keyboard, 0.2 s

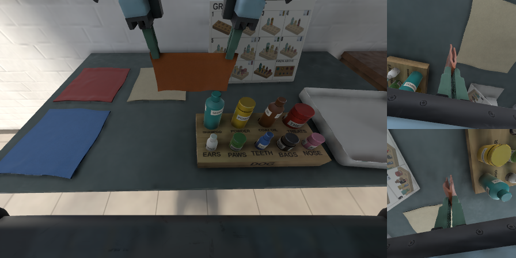R 104 177 393, -10 100 0, 0 0 -100, 5. L -108 175 393, 10 100 0, -1 0 100, 5. Base. Head 0 54. Camera 385, 0 81 58, 100 0 0

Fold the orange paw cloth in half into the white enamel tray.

R> x1 L> x1 B 1 -29 -0.3
